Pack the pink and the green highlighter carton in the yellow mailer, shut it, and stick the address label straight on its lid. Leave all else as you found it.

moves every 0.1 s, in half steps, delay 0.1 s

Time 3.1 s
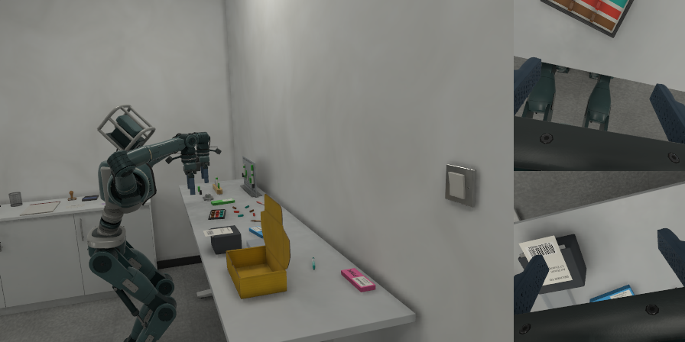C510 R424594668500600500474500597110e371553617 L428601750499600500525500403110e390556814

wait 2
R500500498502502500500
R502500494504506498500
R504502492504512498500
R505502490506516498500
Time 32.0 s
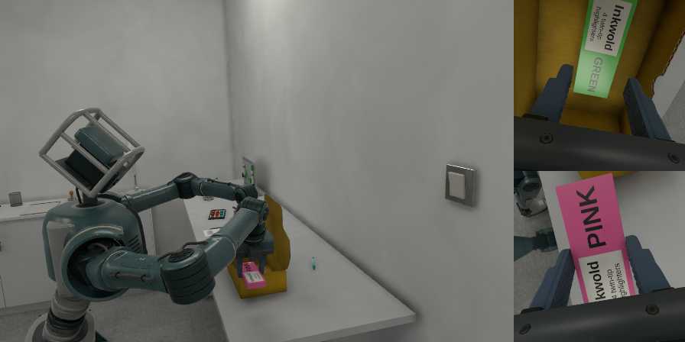C510 R490618513490593536597500526051e465577423 L488629567501600499403500474047e430577616

R498508602 L482424563492500500500
R496508604 L477432575490500497500
R496508602e533486590 L475438581488500497500e447482555
R496510602e526486594 L475442583488500497500
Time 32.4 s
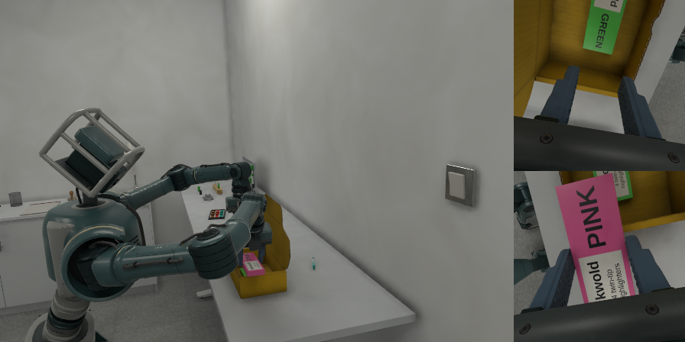C510 R489620536490593536597500526051e475575442 L484613581502600493403500474040e422571626

R498512600 L477442585490500497500
R496524594 L481444583490500497500
R497538582 L493448578488500497500
R498558560 L520462565488500497500
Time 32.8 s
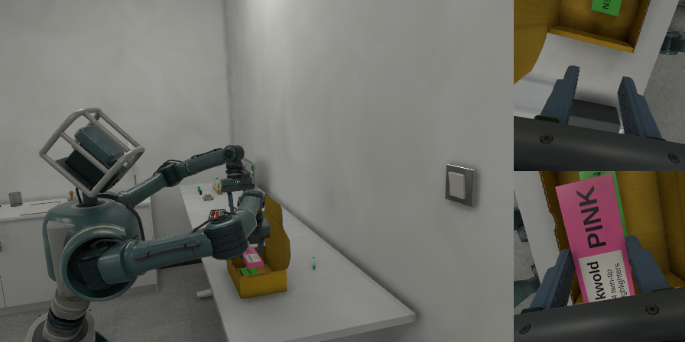C510 R488624557490593536597501525051e480574462 L480600599505599484403500474040e411569635

R500570540 L547478551490500497500
R501570520 L570496528492500500500
R502558506 L579508511494500498500
R500538500 L564512500
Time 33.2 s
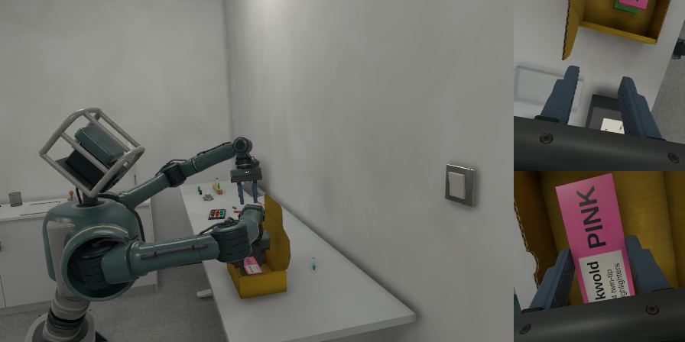C510 R488638565490593536597501525051e482580472 L491596609506597476403499475040e415569632

R500520498500500498511 L542510497500500498500
R498508498 L520506499
L506502500500500500500
hold
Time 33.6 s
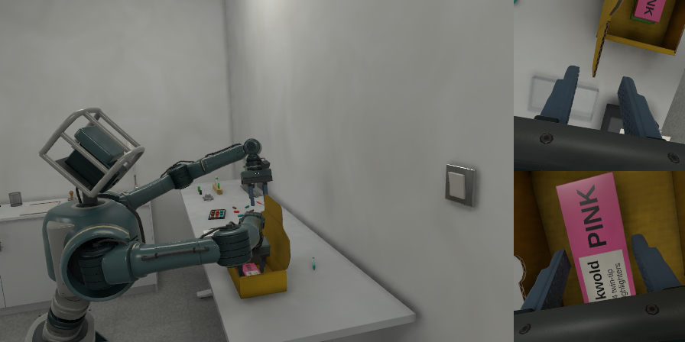C510 R488643565491593536597500525062e482583472 L498598609506597475403500475040e423569623

R500500500
hold
hold
R500486500
R500470500
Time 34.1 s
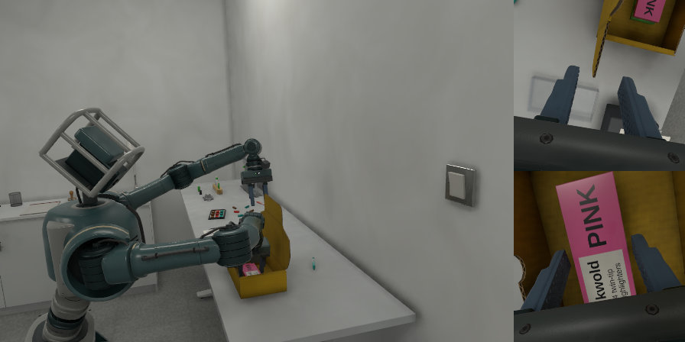C510 R488643565491593536597500525062e482583472 L498598609506597475403500475040e424569623

R502444496e496470496
R503424488502500502478e495462488
R508414472e494464472
R513418455504500500500e493468455
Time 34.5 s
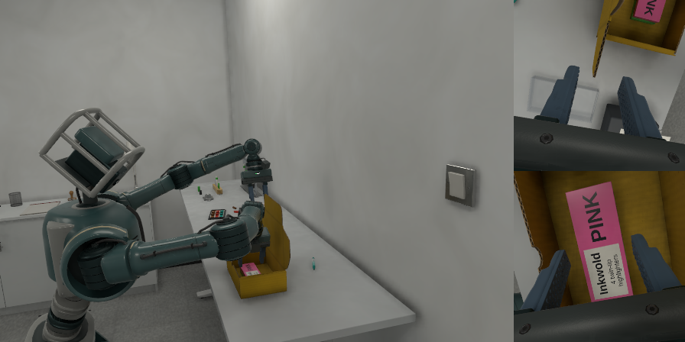C510 R489631564491593537597500525059e481577470 L498598609506597475403500475040e424569623

R516426437504500500500
R519434425506500502500
R521440417506500504500
R523444415506500502500
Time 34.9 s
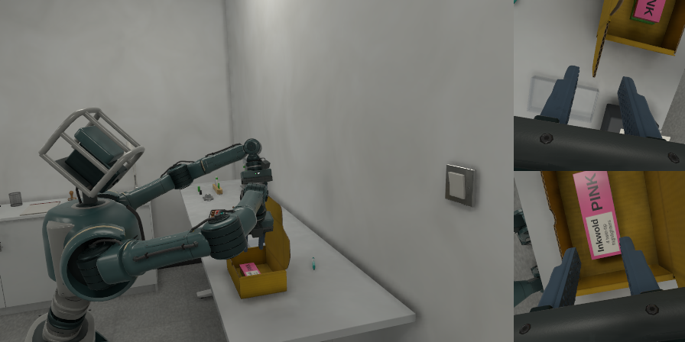C510 R492615551490591540597499525040e479572457 L498598609506597475403500475040e424569623

R529448418506500502500
R539450424506500502500
R556462439506500502500
R571476456504500502500
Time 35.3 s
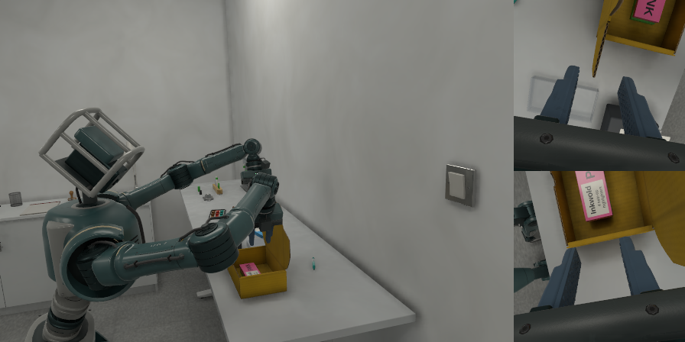C510 R498603533489589545597500525040e475572442 L498598609506597475403500475040e424569623

R579492479504500502500e507500518
R578502497e514500537
R562506506502500500500e514500539
R540506506
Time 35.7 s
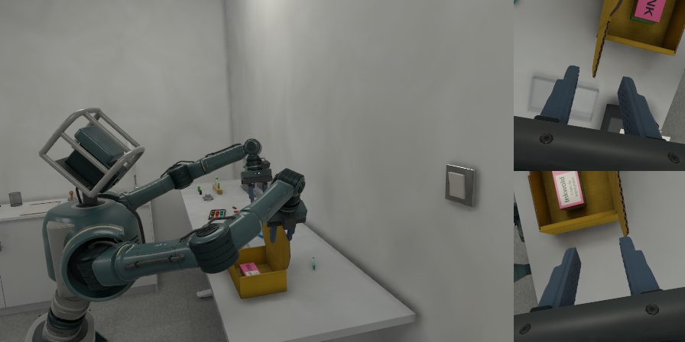C510 R514600527487587548597500525040e476573445 L498598609506597475403500475040e424569623

R518504503
hold
R500500502
hold
